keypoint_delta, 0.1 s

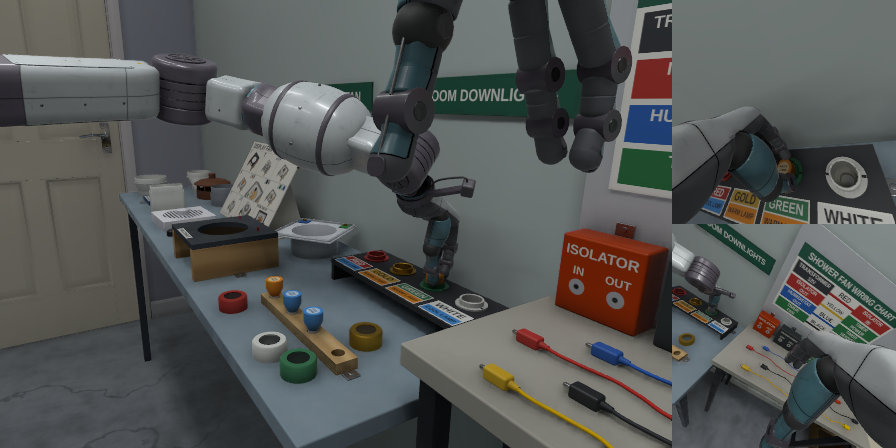R 91 23 275, 0 100 0, 86 0 50, 119, tips 21 -14 152, 30 130 154, 6 130 155. L 191 302 807, 2 100 1, -51 2 -86, 22, tips 23 -33 153, 30 -77 154, 6 -76 154. Base. Camera 379, 0 25 97, 100 -1 0

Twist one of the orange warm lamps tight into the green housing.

R502501501500499500500500500t500500500 L500509501502500515498501481t501475493i500514496m500509497 B500500500
